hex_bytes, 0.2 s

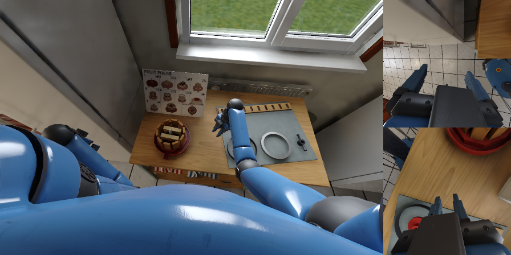R 151 798 396, -28 95 -17, -53 0 85, 30. L -476 617 253, -30 92 27, 87 38 -32, 94. Base. Camera 910, 0 88 48, 100 0 0

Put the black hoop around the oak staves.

5E772283E7AC767920AF5800800800800800800000800800800
